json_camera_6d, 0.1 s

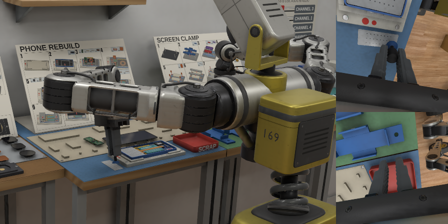R 170 10 1803, -6 96 28, 60 26 -76, 14. L -149 109 1561, 9 99 9, 61 2 -79, 16. Base. Camera 602, 6 -96 -28
{"right": {"position": [0.170, 0.010, 1.803], "rotation": [0.798, -0.126, 0.590, 0.601, 0.258, -0.757], "gripper": 0.014}, "left": {"position": [-0.149, 0.109, 1.561], "rotation": [0.790, -0.130, 0.600, 0.606, 0.018, -0.795], "gripper": 0.016}, "base": [0.000, 0.000, 0.000]}

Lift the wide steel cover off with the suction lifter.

{"right": {"position": [0.170, 0.010, 1.803], "rotation": [0.798, -0.126, 0.590, 0.601, 0.258, -0.757], "gripper": 0.014}, "left": {"position": [-0.135, 0.089, 1.566], "rotation": [0.795, -0.133, 0.591, 0.602, 0.066, -0.796], "gripper": 0.000}, "base": [0.000, 0.000, 0.000]}
